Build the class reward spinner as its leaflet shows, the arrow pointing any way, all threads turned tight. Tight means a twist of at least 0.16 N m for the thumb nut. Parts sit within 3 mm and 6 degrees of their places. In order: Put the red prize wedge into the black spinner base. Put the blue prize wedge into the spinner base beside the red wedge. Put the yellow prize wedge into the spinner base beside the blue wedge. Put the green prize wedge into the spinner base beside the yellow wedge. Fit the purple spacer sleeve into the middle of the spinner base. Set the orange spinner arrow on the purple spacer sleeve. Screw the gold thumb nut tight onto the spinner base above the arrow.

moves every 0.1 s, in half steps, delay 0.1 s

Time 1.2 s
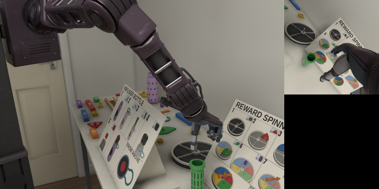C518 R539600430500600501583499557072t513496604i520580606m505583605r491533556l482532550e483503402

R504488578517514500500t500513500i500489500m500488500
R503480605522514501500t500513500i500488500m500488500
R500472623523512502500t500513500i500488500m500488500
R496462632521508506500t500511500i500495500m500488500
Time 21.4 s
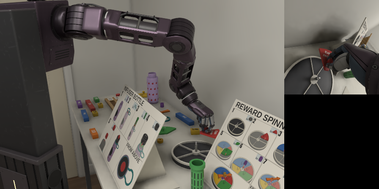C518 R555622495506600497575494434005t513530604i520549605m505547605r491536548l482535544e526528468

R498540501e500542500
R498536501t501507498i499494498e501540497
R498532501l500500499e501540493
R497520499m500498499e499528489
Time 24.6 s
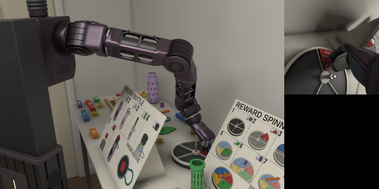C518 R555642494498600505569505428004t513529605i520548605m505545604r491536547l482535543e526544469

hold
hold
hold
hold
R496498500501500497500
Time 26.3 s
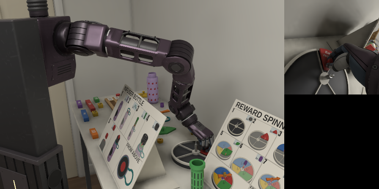C518 R555641494509599504575495434005t513530604i520550605m505547605r492535549l481535544e526545468

R498504501m500499499
R492502502t501507498
R491502504i499493498r500501499
R495504503m500499500l501500499
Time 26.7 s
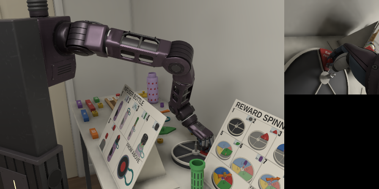C518 R555642494509600502576495435005t513530604i520550605m505547604r492535549l481535544e526545469

R498508501501500502500
R502508499503500505500
R502506499504500507500
hold
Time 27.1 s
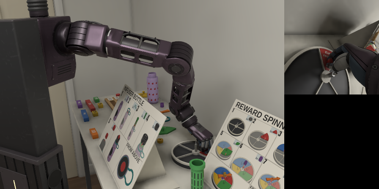C518 R554643495507600503576496435005t513530604i520549605m505546604r492536548l482535543e526546470

hold
Rt501508497m500498499r500500499
Rt501509497i499492497
R498500501
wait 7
Rm500499500
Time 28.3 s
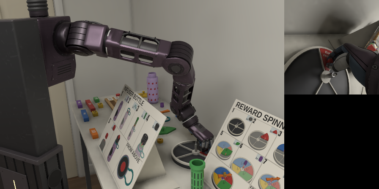C518 R554643494505600504576499435004t513530604i520549605m505546604r492536547l482535543e526546469

Rt501504499i499497499
Rt500499500i500501500m500501500
Rt500497500i500502500m500503500
Rt500495500i500504500m500505500
Rt500492500i500507500m500509500r500500501l500499501
Rt500491501m500508501r500499503l500499503
Rt500492501i500503500r500497504
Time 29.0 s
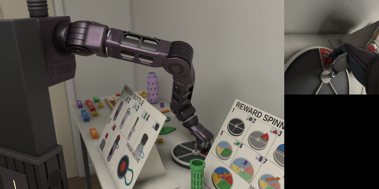C518 R554643494505600504576499435013t513527604i520554605m505551604r492536547l482535543e526546469

Rt500493501r500499505l500499505
R498492501
R498480501t499495500i499501500m500503500r500500503l500499503
R498462505m500502500
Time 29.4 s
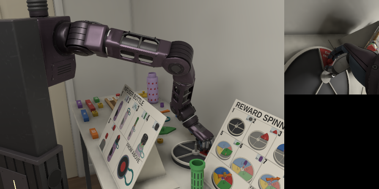C518 R555643494505600504576499435024t513520605i521557605m505556605r492534553l482533548e526545469

R497448513500498500500t499499500r500500502
R501452542500494500500t500502500
R502470580498490501500t500504500
R500488621498484501500l501500501
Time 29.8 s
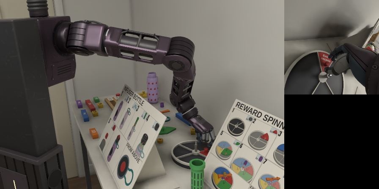C518 R554634497505600504577499436028t512517605i520558605m505558605r492534555l482532549e526542466

R493496642498480501500e505522600
R484498647498478501500e499520610
R475498642498478501500
R466500633500478500500
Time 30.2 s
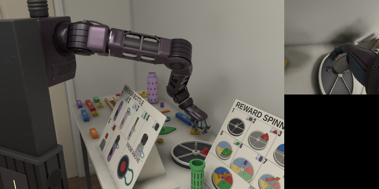C518 R554633523503600503584499446025t513521605i520558605m505558605r492534555l482532550e527545483

R459500623500478500500e480510599
R450500615500478500500e476504595
R443498609498478501500e471502590
R432500601498478501500e467500586
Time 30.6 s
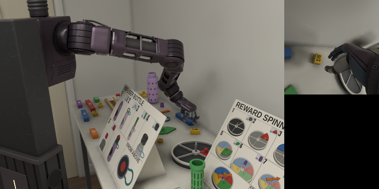C518 R546633548503600503591499459024t513521605i520558605m505558605r492534555l483532550e523548503

R423500592498478501500e464500581
R414498583500478500500e462500572
R406498576500478500500e459496570
R397500567498478501500e455496567
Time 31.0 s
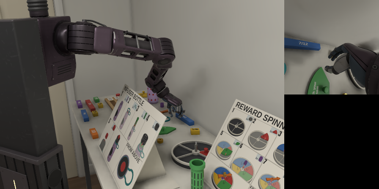C518 R532633566502600502596499473024t513521605i520558605m505558605r492534555l483532550e516548519

R389500560498478501500e454500564
R378500552498478501500e447494564
R370498545498478501500e441492565
R361498536498478501500e431488568
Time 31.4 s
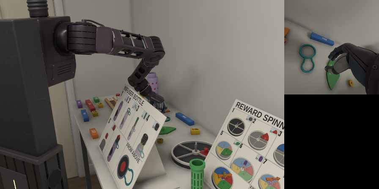C518 R511634578501600501599499488024t513521605i520558605m505558605r492534555l483532550e506547532

R352500530498478501500e426496562
R360508519498480501500e427510550
R376522511498482501500e429526538
R411530505500488500500e441528525
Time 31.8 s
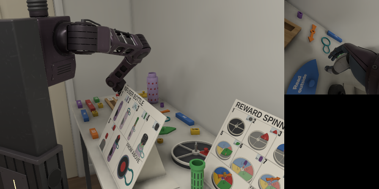C518 R483634584501600500600499503024t513521605i520558605m505558605r492534555l483532550e492547544

R449532501500494500500e462524513
R480522501
hold
hold
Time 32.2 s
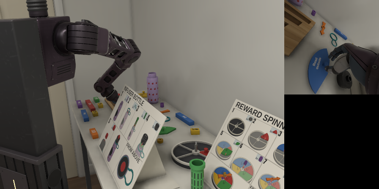C518 R471640585501600499600499508024t513521605i520558605m505558605r492534555l483532550e483552548

hold
hold
hold
R499500498
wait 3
R498514496501498502500
R500530496
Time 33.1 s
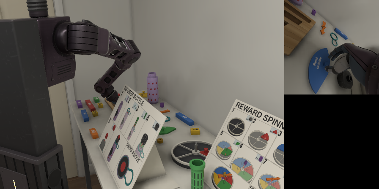C518 R471640585501600499600499508024t513521605i520558605m505558605r492534555l483532550e483552548

R501536497
R499530498
R497518499
hold
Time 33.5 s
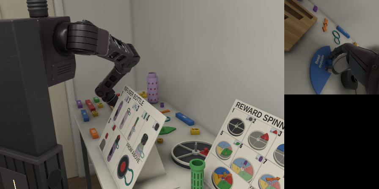C518 R471646585500600500600500509024t513521605i520558605m505558605r492534555l483532550e482557546

hold
Rt500505500i500495500m500494500
Rm500490500
Rt500505500i500495500m500495500
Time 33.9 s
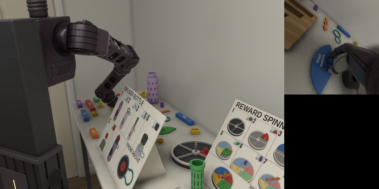C518 R471647584500600500600500509020t512523605i520556606m505555605r492534555l483532550e481557546

Rt500505500i500494500m500495500
R500500500t500505500
Rt500502500i500499500m500499500
Rt501504499i500498499m500499499l500501499
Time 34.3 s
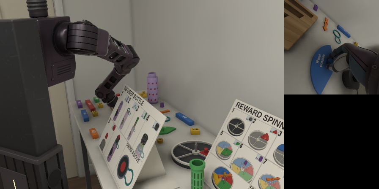C518 R471647584500600500600500509009t512528605i520550606m505549605r492534555l483532550e481557546

Rt501508497i499496498m500497498r500500497l500500498
R497498499t501510496i499495498m500496498
R497492499i499495498l501500498
R498484501t501509497i499493498m500496499r500500498l501500498
R500472500r500500498
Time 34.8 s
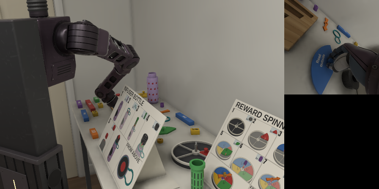C518 R471646584500600500600500509005t513531603i520550605m505547604r492534553l483533548e481557546

R499464498t500504499i499495499m500498500r500500498l500500498
R499470498r500500498l500500498
Rm500499499r500500498e502484504
Rt501507498i499494498r500500498l500501498
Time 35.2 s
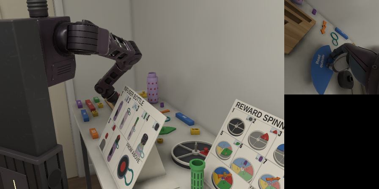C518 R471641585500600500600500509005t512530604i520550605m505546605r492534550l483533545e484553547

Rt501508498m500498499
Rt501509498i499493498r499501498
Rl500501499
R497498499t501510497i499492497m500496498
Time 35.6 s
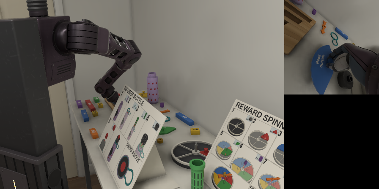C518 R471641585500600500600500509004t512531604i520550606m505546604r492534548l482534544e484552547

R503486501t501509497r500501499
R514470502502504499500t501508498i499493498m500496499l500501499
R550446502503512501500t501507498i499494498m500497499r500501499
R585430500504520500500t501506498m500498499r500501500
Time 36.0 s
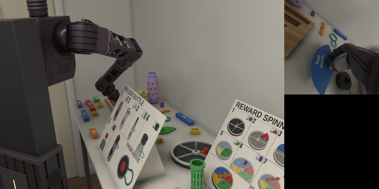C518 R473637585500600500600500508004t512531604i521549606m506546605r492535547l482535543e485550547

R619434496504526500500t501504499i499496499m500499500r500500501l500500501e571436471
R636452490506532499500t501503499r500500502l500499502e563444469
R640474484506536499500m499500500r500499503l501499502e555464463
R631488477505536497500t501502500i499497499l501499502e549488460
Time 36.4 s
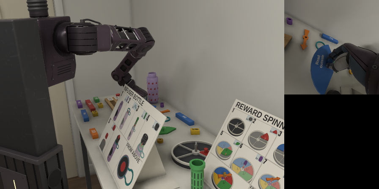C518 R497626584500600504599500489005t513530604i521549606m506546605r492536548l482535544e498540542

R621496464505536497500r500499502l501499502e546496457
R614500454507536496500t501502499m500501500r500500502l500499502e546504453
R603498446507536496500r500500502e544504449
R594500437505534497500t500501499i499498499r500500502l500500502
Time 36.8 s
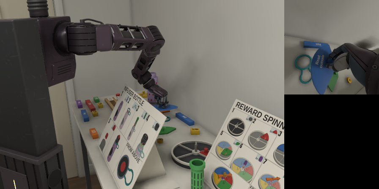C518 R521626578503600508594500465006t513529605i520549606m505546605r492535551l482533546e507538533

R582498428504534496500t500504499i499497499
R573500419504534496500t501508498i499495498m500498499r500500499l501500500
R563498408504532496500t501510497m500497499r500500498l500500498
R557498400504526496500i499494498e540488433
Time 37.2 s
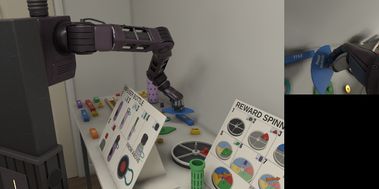C518 R538626563507599510583500444005t512530604i520549605m505546604r492535552l482533547e516539523

R546498392503518496500r500500498l500500498e539482422
R538498383r500500498l501501498e539484404
R526498373t501507498r500500498e537492385
R518502361t502509498i498493498m500497499r500501498l500501498e530502364
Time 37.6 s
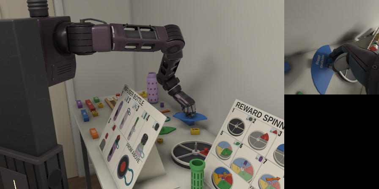C518 R547626542509599511577500436004t512530604i521549605m505546604r492534549l482534545e524536507

R508512360t502510497i498492497e518514361
R502524365e504524370
R497546392t501507498i499494498m500498499r499501499e495532411
R497562423t501503499i499496499m501500500e492538453
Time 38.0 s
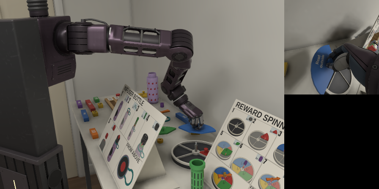C518 R549629515509599511577500436004t513530604i520549605m505545604r492535548l482535543e528538481

R496560462r500500501l500500501e492538484
R498544487t501503499r500499502l500500502e494532501
R497522499t500503499i499496499r500499503e496520506
Rt500502499m499500500l501499502
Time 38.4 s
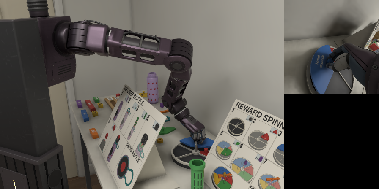C518 R549640508509599511577500436005t513529604i520549606m506546605r491535549l482535544e526545475

Ri499497499r500500502l501499502
hold
Rt501505499i499496499
R498500501500502500500t501508498i499495498m500499499r500500499l500500499
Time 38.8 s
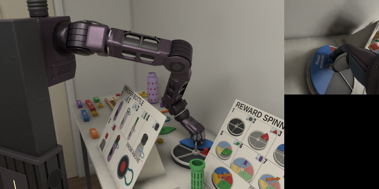C518 R549640507510599511577500436006t512529604i520549606m505546605r491535551l482534546e526545475

R498500501503506501500t501509498m500498499r500500498
R498502501504506500500t501508498l500500498
R500502500t501507498r500501498l500501498
R499502498
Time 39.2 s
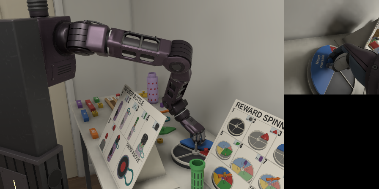C518 R549641508510599513575501434005t513530604i520549606m505546604r492535550l482534545e526546475

R496502496t501505498
R496502496
R496506496498502501500t501506498
R497508499493502504500t501509498i499493498
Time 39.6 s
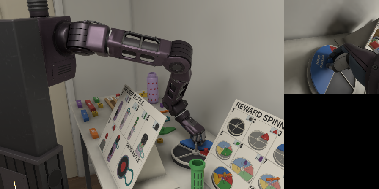C518 R549641507510599513575501434005t513529604i520549605m505545604r491536549l482535544e526546475

R496510502487500504500t502511497m500497499r500500499
R497508504487500504500i499492498
Rt501509497i498493497l500501499
Rt501506498m500499499
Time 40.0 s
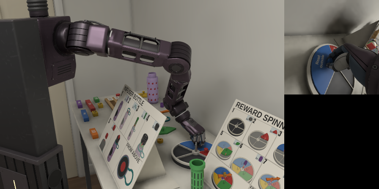C518 R549643507506600505575498434003t513530604i521549606m505544604r491536548l482535544e526547479

Rt501504499i498495498m500501500
Rt500503500i499496499m501502501r500500501l501499502
R498502501t500502499i500497499l500500501
Rt500501500i500498500m500499500
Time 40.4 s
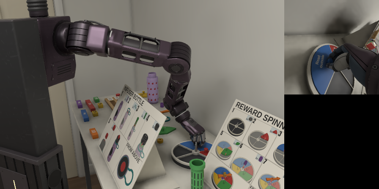C518 R549643507506600505575498433005t513530605i520550606m505545604r491536548l482535544e526548479

Rt500499499i500501499m499500499r500500499l500501499
Rt500497500i499503500m500502500
Rt500495500i500505500m500505500
Rt500492500i500507500m500510501r500498503l501498502
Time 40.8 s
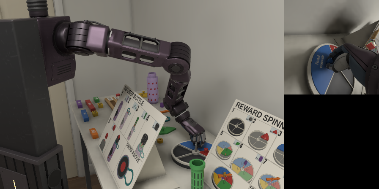C518 R549643507507600504575498433009t513528604i520552606m505547604r491536548l481535543e526548479

Rt500492500i500504500r500499504l501499503
Rr500499504l501499505
R500498500t500499500m500503500r500499504l501499505
R501490497t500502500r500500505l501499504
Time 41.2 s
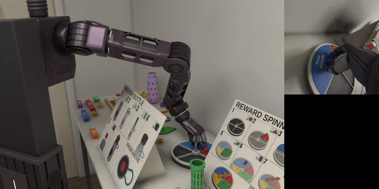C518 R549643508507600505575498433023t513520604i520557606m505555605r491534552l482533546e526548479

R501478497t500501500i500501499m501502500r500500505l501500505
R499464498r500500505l501500505
R492456506500496500500i500501500r500500501l500500501
R478464522498490501500r500500498l500500499
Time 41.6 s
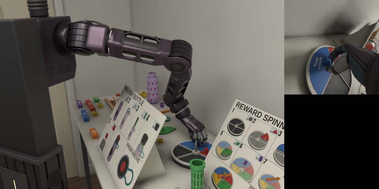C518 R549638507507600505575498433024t513521604i520557605m506557605r491534558l483533552e526546477

R461480542499482503500r500500498
R444494562497476504500r500500498l500500499
R437498570497472504500l500500499e500506549
R445498559497476504500
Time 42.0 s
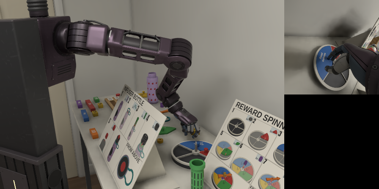C518 R541635516504600504582499443024t513521604i520558605m506558605r491534556l482533551e527545478

R462498541498482501500
R480500519
hold
hold
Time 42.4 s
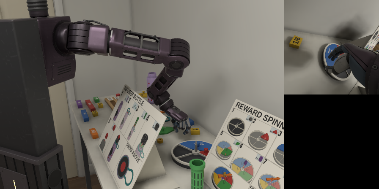C518 R534635523503600503588499453024t513521604i520558605m506558605r491534555l482533550e526546486

hold
B501501501
B505505502
B511511504
R497498504498500501500 B518518507
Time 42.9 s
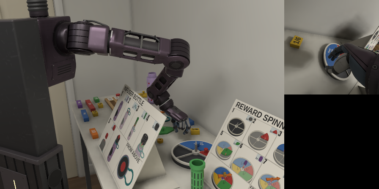C518 R534635523503600503588499453024t513521604i520558605m506558605r491534555l482533550e526546487

B524524510
B530530513
B535535514
B539540516
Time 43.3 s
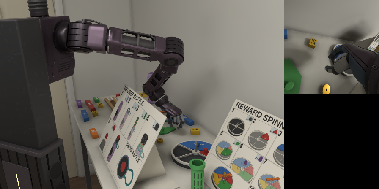C518 R529634539502600503589499455024t513521604i520558605m506558605r491534555l482533550e522546502

B543544518
B546547520
B548550521
B550552521
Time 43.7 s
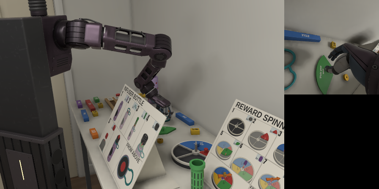C518 R519634569502600503591499459024t513521604i520558605m506558605r491534555l482533550e514546532

B552554522
B553554522
B552553522
B551552521
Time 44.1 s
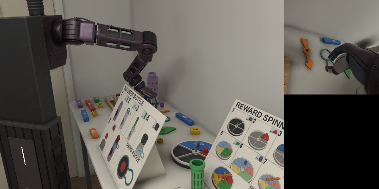C518 R504635605502600503594499465024t513521604i520558605m506558605r491534555l482533550e501546567

B549550521
B547548520
B544545519
B540541516
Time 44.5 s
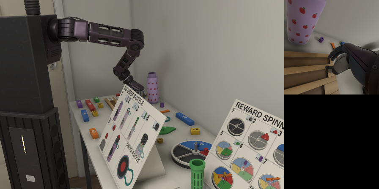C518 R488635639502600503596499471024t513521604i520558605m506558605r491534555l482533550e488546600

B536537515
B531531513
B525525511
B520520508
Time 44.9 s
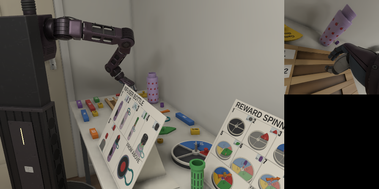C518 R475635663502600503597499475024t513521604i520558605m506558605r491534555l482533550e476546624

B513514505
B508508503
hold
hold
